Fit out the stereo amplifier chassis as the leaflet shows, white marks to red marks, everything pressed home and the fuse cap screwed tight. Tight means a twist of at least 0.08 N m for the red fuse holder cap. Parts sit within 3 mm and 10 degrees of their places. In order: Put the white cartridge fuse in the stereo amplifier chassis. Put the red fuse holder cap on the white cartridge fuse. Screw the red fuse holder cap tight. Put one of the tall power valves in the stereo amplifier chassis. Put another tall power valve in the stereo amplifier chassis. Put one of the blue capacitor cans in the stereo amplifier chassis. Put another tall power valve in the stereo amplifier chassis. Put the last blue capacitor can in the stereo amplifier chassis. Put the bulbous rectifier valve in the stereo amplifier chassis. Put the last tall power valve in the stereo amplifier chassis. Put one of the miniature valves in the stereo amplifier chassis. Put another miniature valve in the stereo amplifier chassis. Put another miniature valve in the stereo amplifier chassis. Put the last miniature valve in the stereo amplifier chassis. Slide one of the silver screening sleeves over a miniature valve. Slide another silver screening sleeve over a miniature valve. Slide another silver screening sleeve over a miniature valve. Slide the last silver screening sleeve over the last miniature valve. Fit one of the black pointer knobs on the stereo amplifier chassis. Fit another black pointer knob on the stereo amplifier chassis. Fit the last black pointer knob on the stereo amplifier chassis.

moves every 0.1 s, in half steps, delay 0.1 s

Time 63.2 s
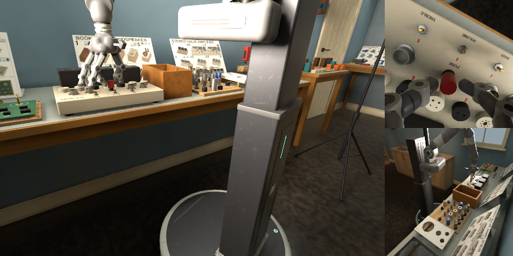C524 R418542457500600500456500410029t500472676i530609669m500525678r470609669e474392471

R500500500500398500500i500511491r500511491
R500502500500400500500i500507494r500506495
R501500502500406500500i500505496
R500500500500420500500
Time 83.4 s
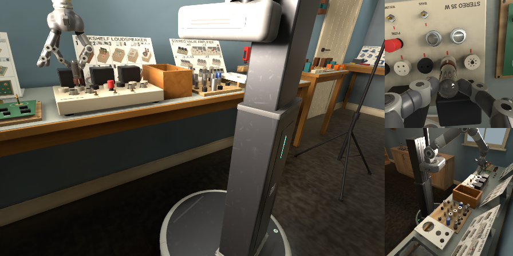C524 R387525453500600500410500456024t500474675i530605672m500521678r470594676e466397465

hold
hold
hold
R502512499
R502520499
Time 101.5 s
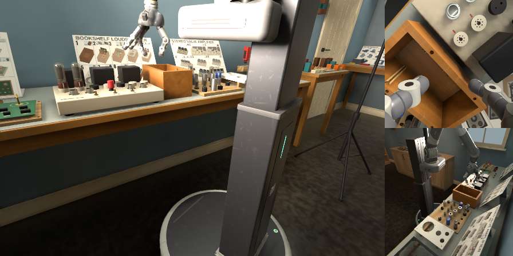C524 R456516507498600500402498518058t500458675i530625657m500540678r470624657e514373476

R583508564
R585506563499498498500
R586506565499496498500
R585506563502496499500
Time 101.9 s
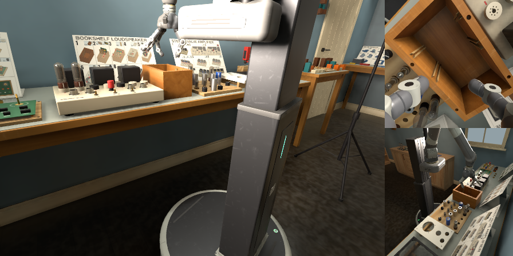C524 R472517519499600500401499515058t500458675i530625657m500540678r470624657e524374480

R585506563502496499500
R586506565e548514520
R586506565499498498500
R586506565499496498500
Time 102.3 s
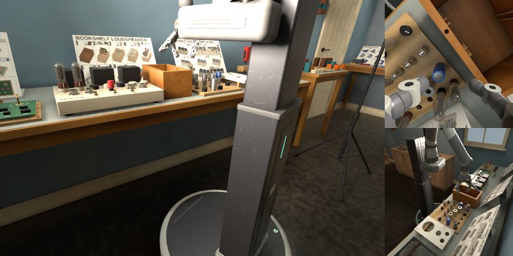C524 R493519535499600500401499512058t500458675i530625657m500540678r470624657e535376484

R583506564
R583506564502498499500
R585506563502496499500
R586506565502496499500
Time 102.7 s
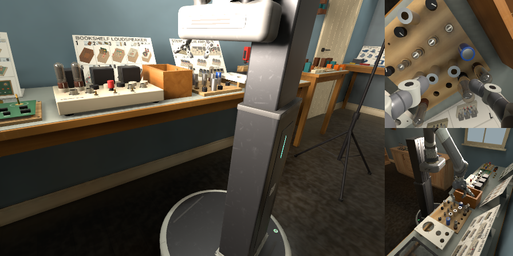C524 R512520550499600500400499509058t500458675i530625657m500540678r470624657e544380488

R585508563
R585508563500496500500e545532523
R583508564e545536523
R580514560501498497500e540540525
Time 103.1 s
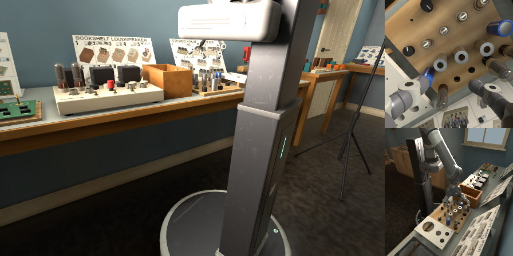C524 R531522564499600499400499506058t500458675i530625657m500540678r470624657e554386493

R563544547501498497500e529548533
R541570531502498499500
R518572515
R504558505
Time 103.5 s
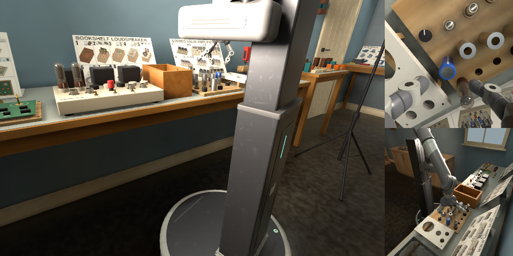C524 R543533573499600499400499505058t500458675i530625657m500540678r470624657e561397500

R497532499
hold
hold
hold
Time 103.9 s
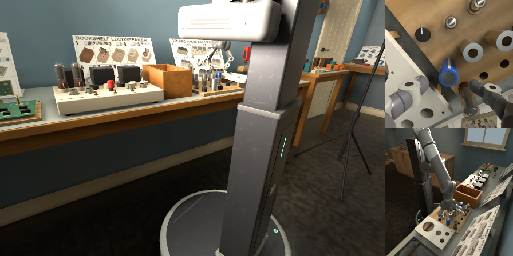C524 R543539574500600500400500505058t500458675i530625657m500540678r470624657e561402504

R498512501t500504500m500496500
R498524501
R500530500t500504500m500496500
R501528502t500504500m500496500
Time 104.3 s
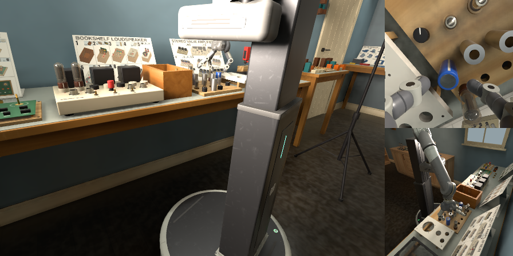C524 R543542574500600500400500505053t500461675i530625657m500537678r470624657e561403505

R500524500t500504500m500496500
R500516500t500504500m500496500
Rt500504500m500496500
Rt500504500m500496500
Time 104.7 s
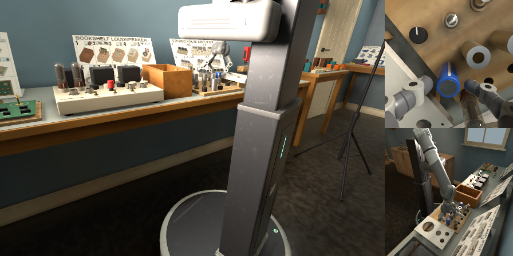C524 R543547574500600500400500505045t500464676i530625657m500533678r470624657e561407507

Rt500504500m500496500
Rt500504500m500496500
Rt500504500m500496500
Rt500504500m500496500
R500496500t500504500m500496500
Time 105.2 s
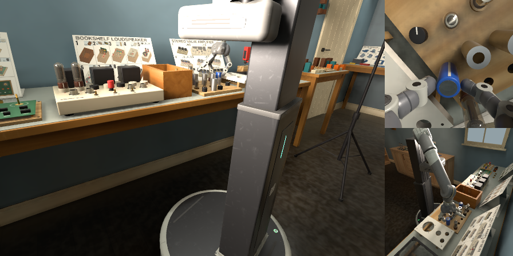C524 R543547574500600500400500505034t500470675i530625657m500527678r470624657e561407507

R500490500t500499500m500500501
R500472500t500507498i500498501m500488496r500497502
R500450500t500516495i500495504m500474490r500494505
R499420498t500523491i500492507m500465484r500493506
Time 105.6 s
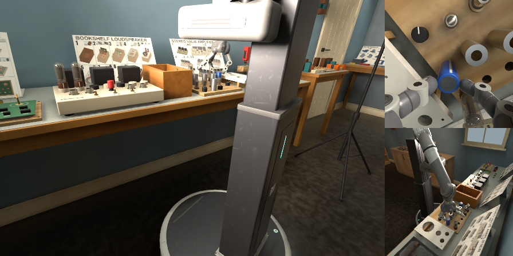C524 R543542574500600500400500505027t500472675i530623659m500522677r470623659e561405506

R499398498t500521492i500492506m500472487r500492506
R500384500t500516494i500492506m500483493r500492506
R499394498t500495505i500507494m500511509r500507494
R497440499t500495505
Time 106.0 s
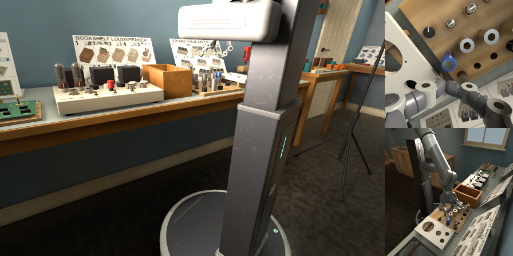C524 R543520574500600501400500505000t500485671i530614666m500503670r470614665e560393497

Rt500497504m500508507
R501502502t500501502m500501503
R500500500500500500500t500504500m500497501
Rt500505500m500495500
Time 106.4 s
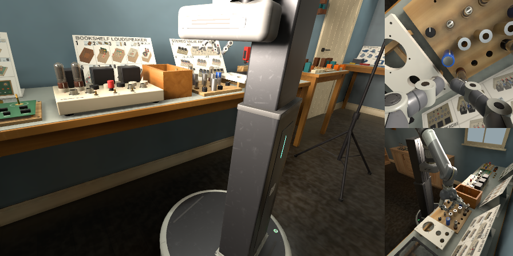C524 R543515574500600500400500505006t500482676i530624657m500511678r470624657e559389494

R500504500t500497500m500508500
R501528502t500487500m500517500
R500552500500502500500t500478500m500526500
R500576500t500477500m500525500
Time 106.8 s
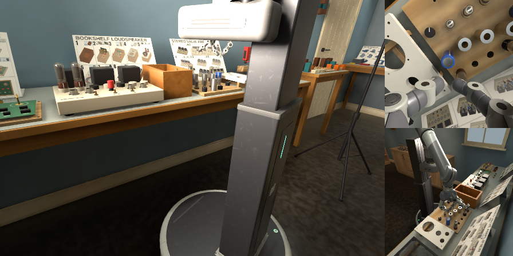C524 R543519574500600501400500505017t500478676i530624657m500519678r470624657e559390495

R500586500500502500500
R501574502500502500500
R500550500500502500500
R499524498
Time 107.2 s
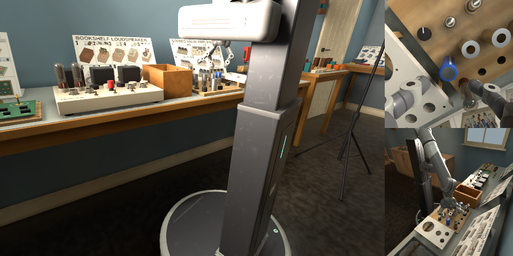C524 R543535574500600500400500507056t500460676i530624657m500539678r470624657e560399502

hold
hold
R500502500t500501500m500499500
R500512500t500505500m500495500
R499526498
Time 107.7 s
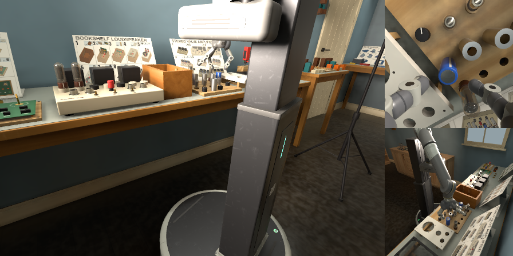C524 R543538574500600500400500507058t500458676i530624657m500540678r470624657e560401504

R499534498t500506500m500495500
R500534500t500506500m500495500
R500526500t500506500m500495500
R502516499t500506500m500495500
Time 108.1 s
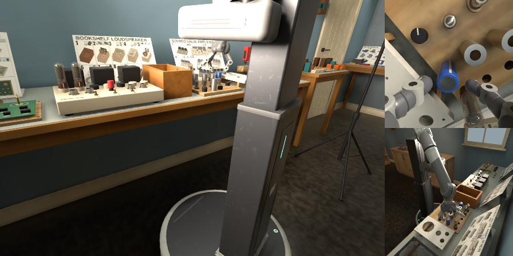C524 R543543574500600500400500507049t500463676i530624657m500535678r470624657e560405506

Rt500506500m500495500
R500502500t500506500m500495500
Rt500506500m500495500
Rt500506500m500495500
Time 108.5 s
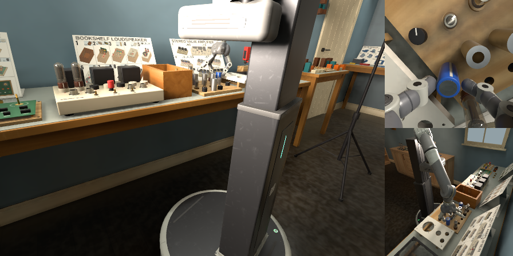C524 R543547574500600500400500507035t500470676i530624657m500529678r470624657e560406507

Rt500501500m500499500
Rt500509497i500498501m500486496r500497502
Rt500517493i500495504m500473489r500493506
R500498500t500524490i500493506m500463483r500493506
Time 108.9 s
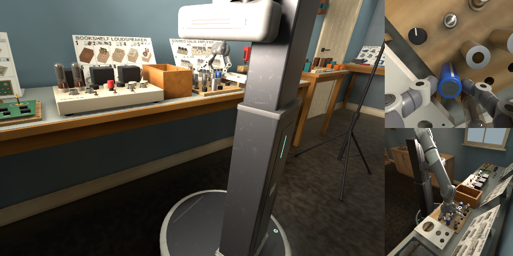C524 R543547574500600500400500507029t500473676i530623658m500526678r470623658e560406507

R500494500i500492506r500492506
R500488500t500524491i500492506r500492506
R500472500i500492506r500492506
R500452500i500492505r500492505
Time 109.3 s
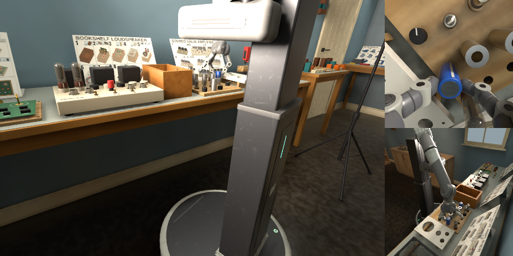C524 R543546574500600500400500507027t500475675i530615665m500525678r470614665e560406507

R500420500t500523491i500492505r500492505
R499394498i500492505r500492505e503444457
R499378498i500492505r500492505
R494380494i500492505r500492504
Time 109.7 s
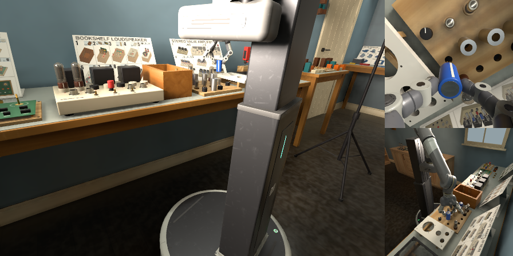C524 R543526574500600501400500507027t500475675i530605671m500525678r470604672e560396500

R464402474498492501500
R431434449497484499500
R408466431497480499500i500499500r500497501
R400488425498476501500
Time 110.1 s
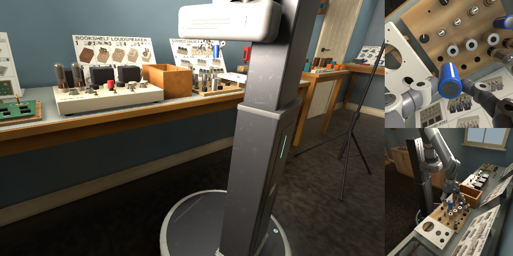C524 R533507566500600501400500499027t500475675i530598675m500525678r470597675e555383489

R399500421498476501500
R401500420498476501500i500498501e469474474
R399498421500476500500e471478476
R399500421500476500500e465482477
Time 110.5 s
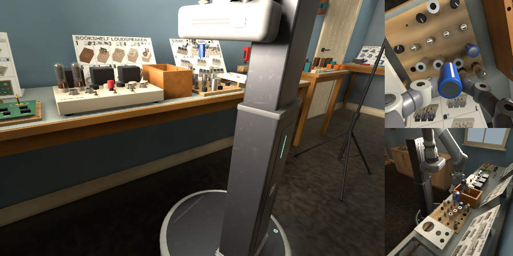C524 R511507548500600500402500481027t500475675i530597675m500525678r470595676e547375481

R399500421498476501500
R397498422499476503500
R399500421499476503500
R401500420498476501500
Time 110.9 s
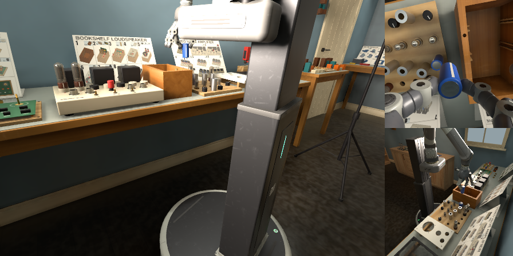C524 R489507531500600501407500463027t500475675i530596676m500525678r470595676e539371476

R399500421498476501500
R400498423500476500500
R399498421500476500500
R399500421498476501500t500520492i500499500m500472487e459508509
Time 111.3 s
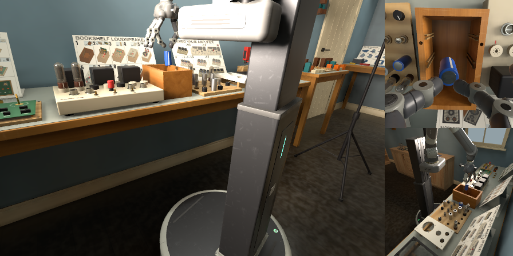C524 R467507513501600501416501446000t500486672i530596676m500505670r470595676e529370474

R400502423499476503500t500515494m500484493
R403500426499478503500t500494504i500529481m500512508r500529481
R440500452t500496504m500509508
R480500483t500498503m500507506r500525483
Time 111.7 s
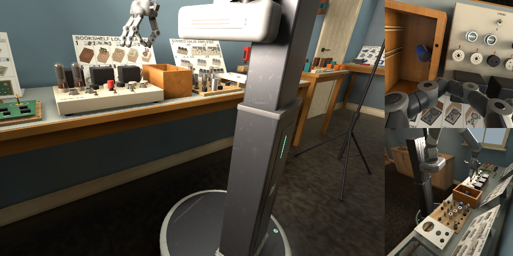C524 R446507496500600500426500433000t500486673i530609669m500508673r470608669e518372475

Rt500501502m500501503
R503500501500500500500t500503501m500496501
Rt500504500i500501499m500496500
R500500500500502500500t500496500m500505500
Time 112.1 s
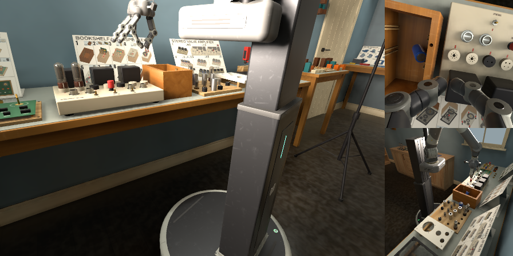C524 R446507496500600500426500433002t500486676i530624658m500511679r470624657e517372475

R509504508499516503500t500486500m500515500
R517512513497534505500t500478500m500523500
R524518517496552506500t500481500i500502498m500519500
R528520521494564508500
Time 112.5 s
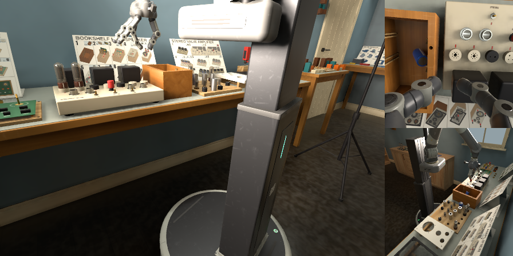C524 R448509498498600499415498448030t500473676i530623659m500526678r470624657e517372475

R530522522492568509500
R533524523492568507500
R533524525491568505500
R533524523489568506500
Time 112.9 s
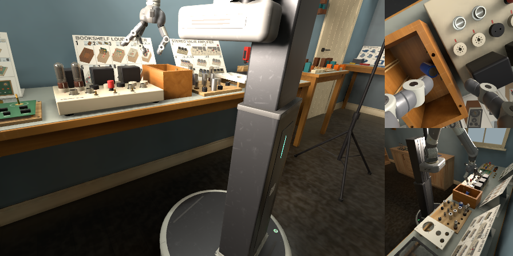C524 R454514503492600496400491498046t500464676i530623659m500534678r470624657e520372476

R533522523489566506500
R533522523487566506500
R530524522485566505500
R530524522484566503500
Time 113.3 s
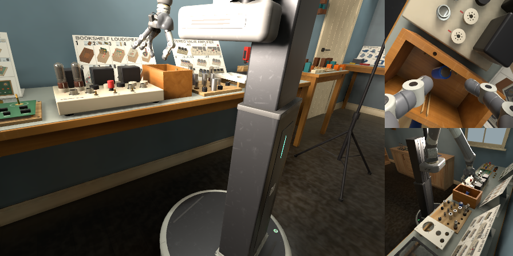C524 R461519508484598492413490549047t500464676i530623659m500534678r470624657e523373479

R531524524484566503500
R530522522484564503500
R524518517486550502500
R518512511490534501500e518510515
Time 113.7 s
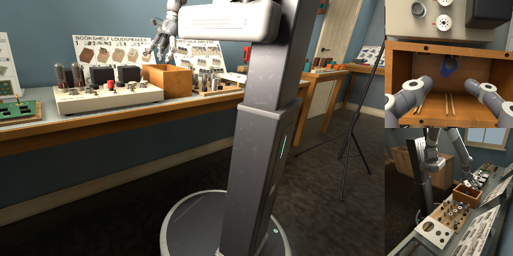C524 R467524513478597489447497585047t500464676i530623659m500534678r470624657e526376483

R508506506496518499500
R503502501500506500500
hold
hold
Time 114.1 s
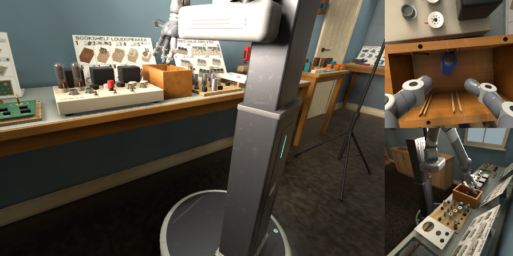C524 R469525514476597489458500591047t500464676i530623659m500534678r470624657e528377485

Ri500500499r500494505
Ri500492507r500487510
hold
Rr500487509
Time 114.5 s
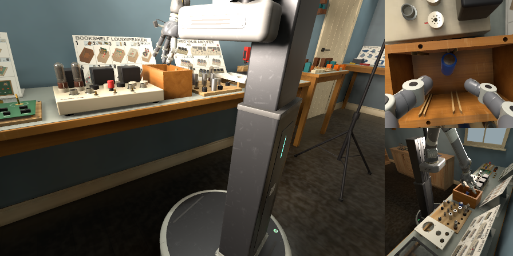C524 R469525514476597489457500590047t500464676i530618663m500534678r470617663e528377485

Ri500496503r500489507
Ri500496503
hold
hold
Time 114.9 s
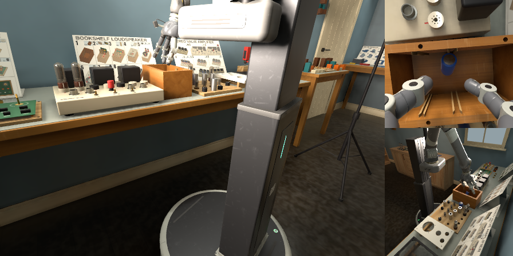C524 R469525514476597489457500590047t500464676i530613667m500534678r470605671e528377485

hold
R497516499
R492534496i500501499
R488544495
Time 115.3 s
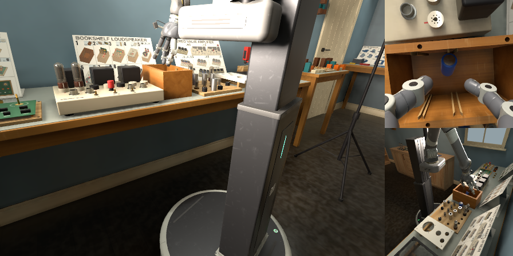C524 R469528513476597489457500590047t500464676i530612668m500534678r470604672e528378486

R486548496500502500500i500500499
R487552494i500497502
R486554494i500494503
R488550495i500493504
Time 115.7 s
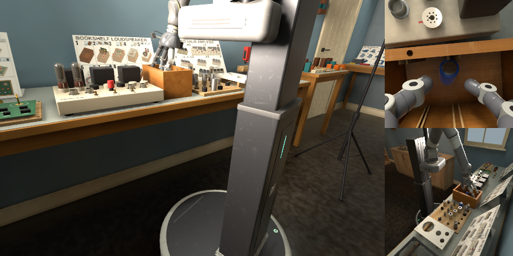C524 R466539512476597489458500591047t500464676i530610668m500534678r470604672e523385493

R490542495
R492532494
R492526496
R496514499i500499501
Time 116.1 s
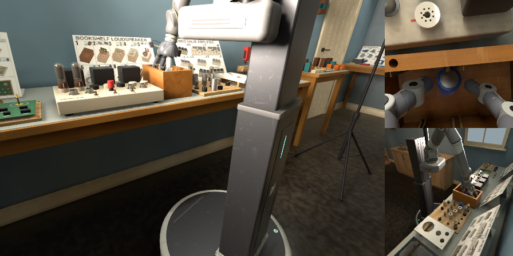C524 R463548511476597489458500591047t500464676i530604671m500534678r470604672e518391499

R500504500
hold
hold
Rt500511500m500491500
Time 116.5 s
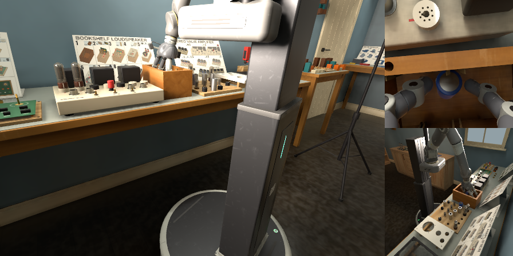C524 R463549511476597489458500591047t500464676i530604672m500534678r470604672e517393500

hold
Rm500491500
Rm500494500
Rt500506500m500491499
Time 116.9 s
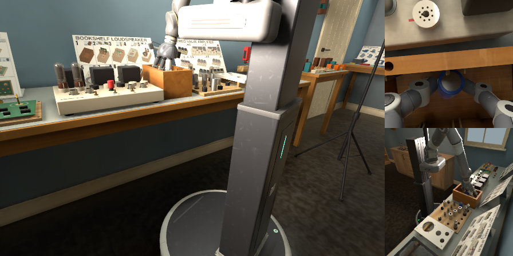C524 R463549511476597489458500591032t500472676i530604672m500527679r470604672e517393500

Rt500508499m500489498
Rt500510498m500488497
Rt500512497m500486496
Rt500513496
Rt500514495
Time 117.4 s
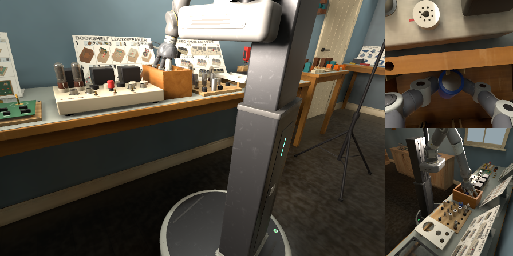C524 R463549511476597489458500591029t500474677i530604672m500526679r470604672e517393500

hold
hold
R503488501
R507474502
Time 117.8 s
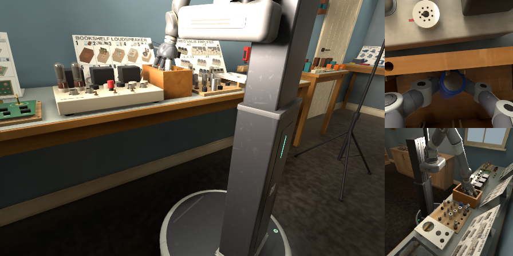C524 R463549511476597489458500591029t500475676i530604672m500528680r470604672e517393500

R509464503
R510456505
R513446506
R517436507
